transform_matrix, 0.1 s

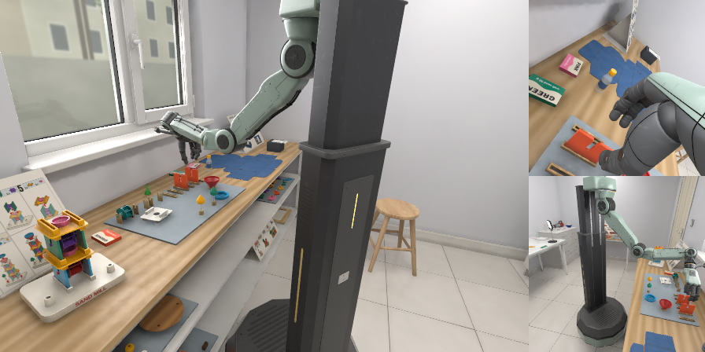R 750 125 151, 5 -9 -99, 54 -84 10, 48, tips 19 23 149, 31 90 150, 8 90 150, -13 49 79. Base. Camera -619 633 595, 76 -55 -35, -57 -82 4
matrix: 0.843 0.535 0.051 0.750 0.537 -0.839 -0.090 0.125 -0.005 0.103 -0.995 0.151; gripper: 0.048; thumb: 0.019 0.023 0.149; index: 0.031 0.090 0.150; middle: 0.008 0.090 0.150; ring: -0.013 0.049 0.079
base: 0.000 0.000 0.000

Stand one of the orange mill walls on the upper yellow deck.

matrix: 0.844 0.534 0.058 0.759 0.537 -0.838 -0.094 0.117 -0.002 0.110 -0.994 0.131; thumb: 0.020 0.022 0.149; index: 0.031 0.089 0.150
